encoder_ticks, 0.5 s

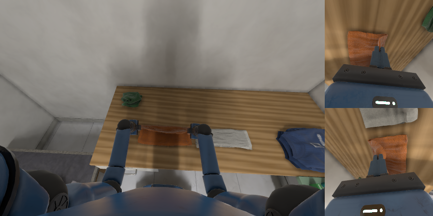R joints -2 -2 93 8 -67 -89, 514 -171 909, 40 14 -91, -92 3 -40, 3. L joints 2 0 91 10 -68 -94, 522 195 908, 40 -15 -91, 92 3 40, 4. Torso joints 842. Base. Head 3 54. Camera 102 4 1758, 58 3 -81, 5 -100 0
2023,2030,3103,2138,1282,1035,3,2071,2044,3084,2163,1279,979,4,842,0,0,2048,2081,2667

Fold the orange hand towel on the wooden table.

2021,1943,3105,2144,1347,1022,2,2071,1981,3068,2162,1338,968,6,842,0,0,2048,2080,2667
